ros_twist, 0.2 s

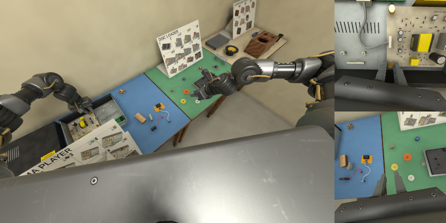R 489 -233 175, 47 33 -82, 58 -82 0, 22. L 553 442 39, 0 0 -100, -27 96 0, 20. Base. Camera 114 -11 701, 47 -8 -88, -17 -99 0

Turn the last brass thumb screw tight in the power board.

right_twist: {linear: {x: 0.000, y: 0.000, z: 0.000}, angular: {x: 0.00, y: 0.00, z: 0.00}}
right_gripper: {position: 0.022}
left_twist: {linear: {x: 0.000, y: -0.002, z: -0.003}, angular: {x: 0.00, y: 0.02, z: 2.01}}
left_gripper: {position: 0.020}
cmd_vel: {linear: {x: 0.000, y: 0.000}, angular: {z: 0.00}}
